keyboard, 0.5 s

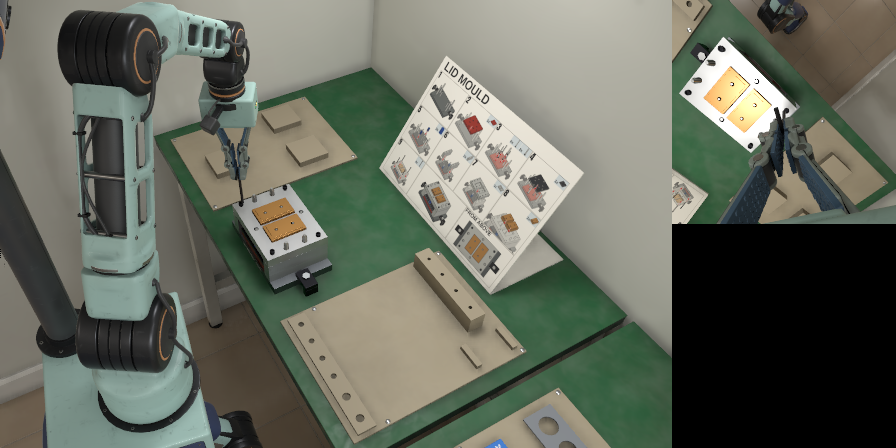R -179 878 964, 1 100 -1, -100 1 2, 4. Base. Camera 1059, 1 73 68, 100 -1 0

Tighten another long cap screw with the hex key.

> a2 f1 w6 k1 q62 j1 x4
